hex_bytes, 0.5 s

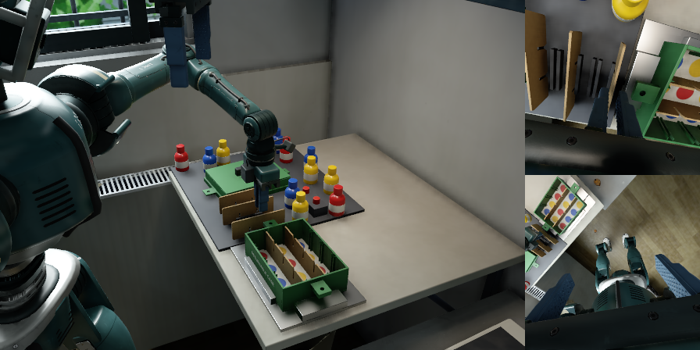R -94 187 630, 0 100 0, -13 0 -99, 110. L -7 646 993, 0 100 0, 41 0 -91, 12. Base. Camera 1597, 0 49 87, 100 1 0

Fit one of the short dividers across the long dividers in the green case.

80080080080080080000080080B993800800800E3E800800800
